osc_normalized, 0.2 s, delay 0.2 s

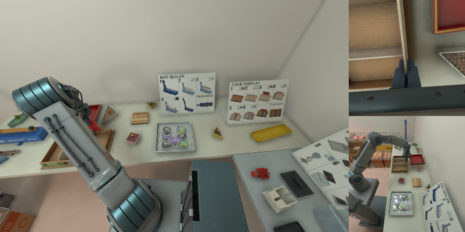R 495 -417 114, 0 1 -100, 17 -99 -1, 2. Base. Head -86 46. Camera -71 69 723, 5 -70 -72, -100 -7 0

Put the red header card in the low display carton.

[0.001, 0.000, -0.048, 0.000, 0.000, 0.000, 0.99, 0.000, 0.000, 0.000, 0.000, 0.000]
